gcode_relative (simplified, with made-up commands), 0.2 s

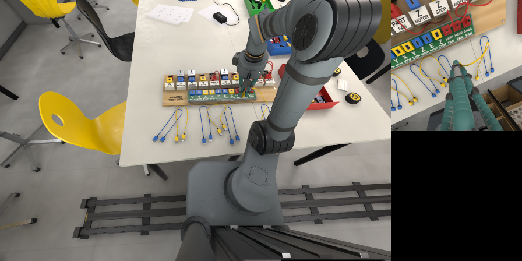R 485 -53 140, 4 -10 -99, 42 -90 10, 18. Base. Head 0 63. Camera 3 169 699, 45 0 -89, 0 -100 0

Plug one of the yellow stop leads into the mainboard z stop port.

G91 G1 X26.3 Y10.5 Z-6.8 A-6.0 B-2.0 C-5.5 S0.0
